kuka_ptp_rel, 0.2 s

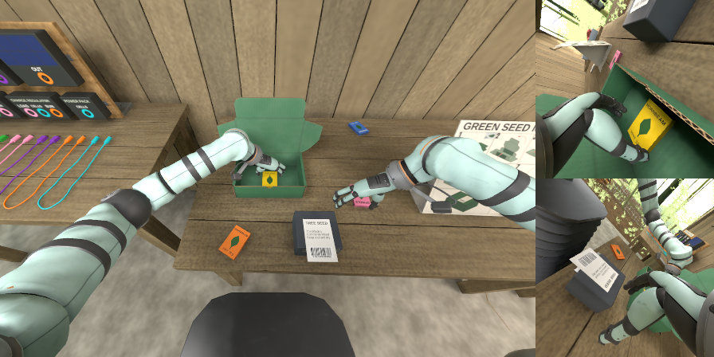R joints 32 76 -22 124 125 -79 -18, 380 -228 142, 0 0 -100, 9 100 0, 76, tips 13 -5 104, 17 84 105, 3 83 105. L joints 62 27 -49 79 88 -68 -28, 558 -7 51, 28 0 -96, 1 100 0, 67, tips 13 1 105, 18 -79 105, 4 -79 105. Torso joints 222. Base. Head 0 44. Camera 153 -1 557, 60 0 -80, 0 -100 0

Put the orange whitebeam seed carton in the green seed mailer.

R: PTP_REL {A1 0.22, A2 0.09, A3 -0.01, A4 -0.26, A5 0.77, A6 -0.48, A7 -0.69}
R: GRIP(75.6)
L: PTP_REL {A1 2.67, A2 1.82, A3 1.85, A4 3.65, A5 2.79, A6 -4.88, A7 4.92}
L: GRIP(66.9)
